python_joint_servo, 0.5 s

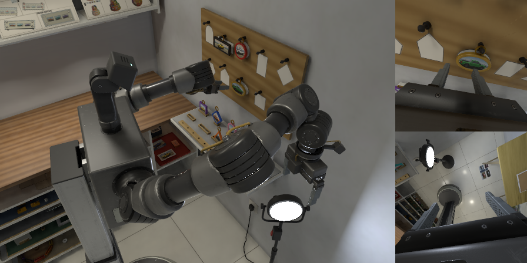R joints -32 147 42 90 -84 45 129, 501 -383 518, 0 0 -100, 0 -100 0, 110. L joints 107 -16 120 111 41 -62 -159, 663 448 355, 92 19 -33, 21 -98 1, 52. Torso joints 885. Base. Camera 29 -828 1209, 27 72 -63, 93 -37 -3
right.servo_j([-0.555, 2.561, 0.734, 1.568, -1.460, 0.792, 2.245])
right.gripper.move(0.110)
left.servo_j([1.873, -0.283, 2.102, 1.940, 0.721, -1.082, -2.771])
left.gripper.move(0.052)
torso.move(0.885)
base.move(0.000, 0.000, 0.000)

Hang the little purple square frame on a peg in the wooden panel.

right.servo_j([-0.555, 2.562, 0.735, 1.569, -1.460, 0.792, 2.247])
left.servo_j([1.492, -0.093, 1.811, 1.741, 0.850, -1.310, -2.608])
